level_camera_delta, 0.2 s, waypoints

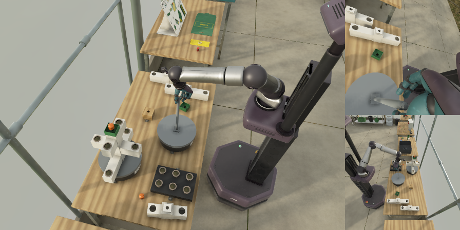R 58 995 910, -20 96 -20, 68 29 67, 29, tips 15 24 124, 24 67 125, 6 69 124, -10 41 61, -22 40 56. Base. Camera 1359, 2 78 63, 100 -2 0

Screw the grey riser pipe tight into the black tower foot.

R498500501501426500495t500503500i500501500m500497501r500500502l501500502 B500500500
